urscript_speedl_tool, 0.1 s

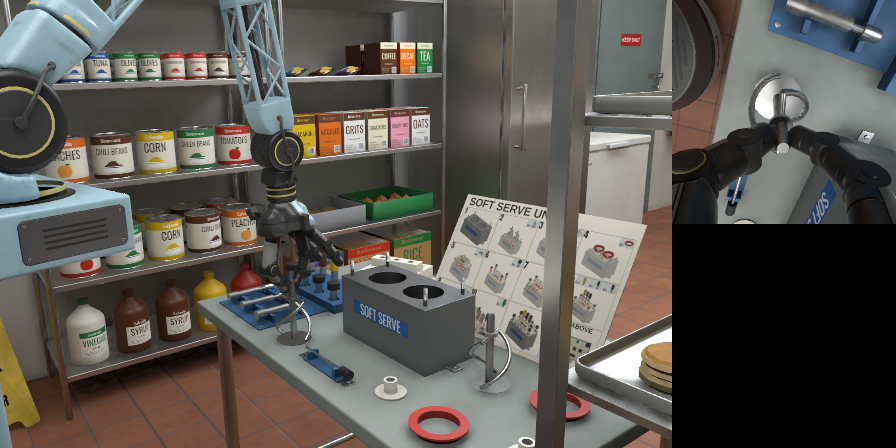R -108 400 1171, 4 100 6, 65 -7 76, 8, tips 0 -18 176, 30 121 160, 0 13 178, -30 121 160. Base. Camera 527, -1 23 97, 100 3 0

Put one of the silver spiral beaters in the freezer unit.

speedl(in_tool([0.001, 0.002, -0.012, 0.00, 0.00, 0.00]), a=5)
rq_move(255)
set_thumb([0.000, 0.000, 0.000])
set_index([0.000, -0.028, 0.020])
set_middle([0.000, 0.000, 0.000])
set_ring([0.000, -0.028, 0.020])
set_base([0.000, 0.000, 0.00])
